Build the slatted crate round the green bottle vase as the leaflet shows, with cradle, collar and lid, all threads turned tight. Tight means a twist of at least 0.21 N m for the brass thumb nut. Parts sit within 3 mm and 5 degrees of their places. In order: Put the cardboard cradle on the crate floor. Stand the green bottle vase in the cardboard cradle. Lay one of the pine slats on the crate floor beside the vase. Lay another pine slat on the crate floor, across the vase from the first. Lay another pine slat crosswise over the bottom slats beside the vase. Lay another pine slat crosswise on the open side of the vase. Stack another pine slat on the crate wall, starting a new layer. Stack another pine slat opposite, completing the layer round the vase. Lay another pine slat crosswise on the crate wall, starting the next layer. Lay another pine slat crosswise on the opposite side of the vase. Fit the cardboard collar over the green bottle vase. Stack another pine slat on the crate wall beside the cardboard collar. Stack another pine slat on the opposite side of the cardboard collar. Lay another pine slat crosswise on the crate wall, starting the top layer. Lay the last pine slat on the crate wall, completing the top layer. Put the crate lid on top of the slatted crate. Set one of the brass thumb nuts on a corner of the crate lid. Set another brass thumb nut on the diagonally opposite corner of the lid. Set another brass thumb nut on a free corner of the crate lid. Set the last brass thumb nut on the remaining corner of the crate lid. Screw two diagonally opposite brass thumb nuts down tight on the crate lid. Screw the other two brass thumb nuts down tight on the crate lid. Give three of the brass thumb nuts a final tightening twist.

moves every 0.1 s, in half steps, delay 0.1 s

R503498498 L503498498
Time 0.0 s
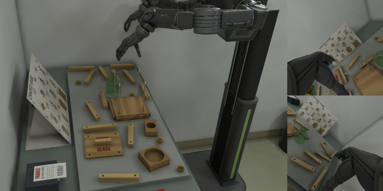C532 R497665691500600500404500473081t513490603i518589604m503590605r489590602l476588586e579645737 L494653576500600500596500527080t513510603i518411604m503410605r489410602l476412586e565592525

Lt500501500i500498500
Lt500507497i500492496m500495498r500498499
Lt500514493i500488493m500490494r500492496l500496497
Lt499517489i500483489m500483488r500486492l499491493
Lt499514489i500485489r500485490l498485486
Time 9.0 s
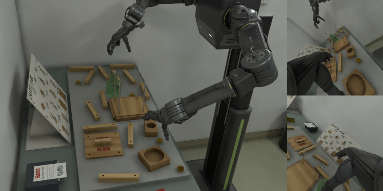C532 R481662605505599489409500459081t513489603i520589604m505590605r492534556l482533550e517614695 L527692495495599509551510415080t512524596i518398596m503398597r489397594l476401577e601610475

R474506547515518504500e484410491
R473504553515518504500e491420497
R473500553513518505500e496428498 Le496502501
R476498550511518505500e500444500
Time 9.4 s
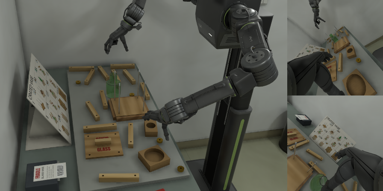C532 R476663613502600496405501468081t513489603i520589604m505590605r492534556l482533550e515601694 L527692495495599509551510415080t512524596i518398596m503398597r489397594l476401577e601610475

R481498542508514504500e501456497
R487498531507510503500e499468496
R492498520504506502500
hold
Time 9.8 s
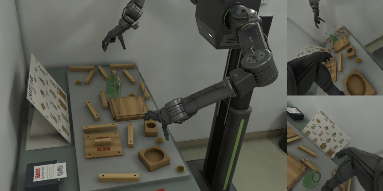C532 R473663618500600500403500474081t513489603i520589604m505590605r492534556l482533550e515595695 L527692495495599509551510415080t512524596i518398596m503398597r489397594l476401577e601610475

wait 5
R504498502
hold
R505498504
hold
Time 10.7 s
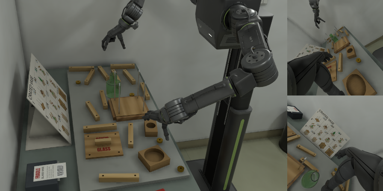C532 R473663618500600500403500474081t513489603i520589604m505590605r492534556l482533550e515595695 L527692495495599509551510415080t512524596i518398596m503398597r489397594l476401577e601610475

hold
hold
hold
L501500502
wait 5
L502498503
hold
L502496503
hold
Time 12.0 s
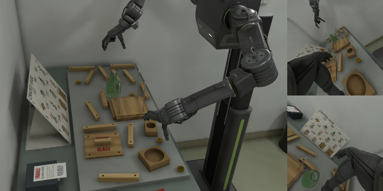C532 R474663619500600500403500474081t513489603i520589604m505590605r492534556l482533550e515595695 L527692495495599509551510415080t512524596i518398596m503398597r489397594l476401577e601610475

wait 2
L502500503
R501508502e498508497 L502508503e496508501
R501522502e498522497 L502522503e496522501
R501540502e498540497 L501540502e496538501
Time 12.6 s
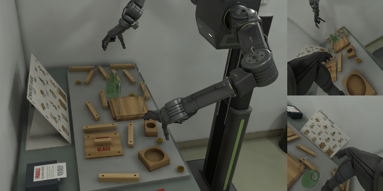C532 R474663619500600500403500474081t513489603i520589604m505590605r492534556l482533550e515596695 L527692495495599509551510415080t512524596i518398596m503398597r489397594l476401577e601611475

R503558501e498556497 L501558502e494554502
R503564501e498560497 L501564502e494560502
R503562501e498558497 L501560502e496558501
R502562503e499560498 L503560501e496560501
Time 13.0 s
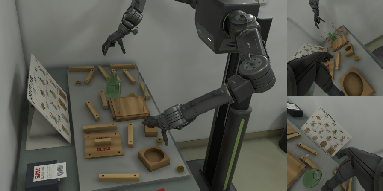C532 R474672618500600500403500475081t513489603i520589604m505590605r492534556l482533550e515605695 L527701495495599509551510415080t512524596i518398596m503398597r489397594l476401577e600620475

R502556503e499558498 L501556502e498558501
R502552503e499554498 L503552501e498556501
R501546502e499548498 L502546503e498550501
R501542502e499546498 L501542502e497546499
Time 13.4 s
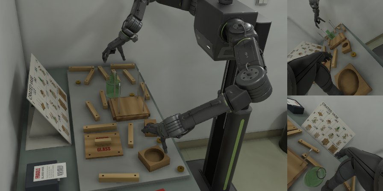C532 R474681619500600500403500474081t513489603i520589604m505590605r492534556l482533550e515613695 L527710495495599509551510415080t512524596i518398596m503398597r489397594l476401577e600628475

R503540501e499546498 L501540502e502546499
R503532501e500540500 L501532502e503542498
hold
hold
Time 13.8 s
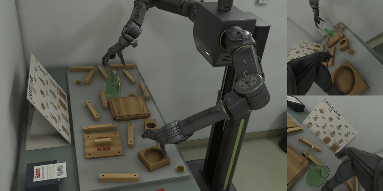C532 R474687618500600500403500474081t513489603i520589604m505590605r492534556l482533550e515619695 L527716495495599509551510415080t512524596i518398596m503398597r489397594l476401577e601635475

hold
hold
hold
L498528501500498500500
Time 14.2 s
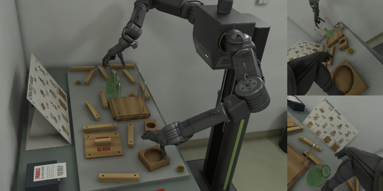C532 R474688618500600500403500474081t513489603i520589604m505590605r492534556l482533550e515620695 L527716495495599509551510415080t512524596i518398596m503398597r489397594l476401577e601635475

L496554501
L496570501
R501500502 L498566501
L501546502
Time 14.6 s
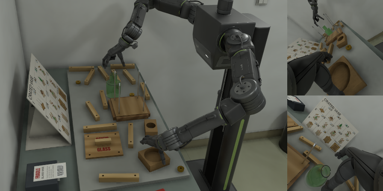C532 R474688618500600500403500474081t513489603i520589604m505590605r492534556l482533550e515620695 L526725495495599510552511415080t512524596i518398596m503398597r489397594l476401577e597639476

L503524501498500501500
hold
hold
hold
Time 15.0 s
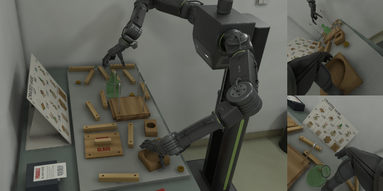C532 R474688619500600500403500474081t513489603i520589604m505590605r492534556l482533550e515620695 L526728495495599509551510415080t512524596i518398596m503398597r489397594l476401577e596641476

hold
Lt500495503i500507504m500505503r500505503l500505504
hold
Li500506504m500504503r500505503l500505504
Lt500503498i500505503m500504503r500504503l500506504
Li500499500m500504503r500504503l500507505
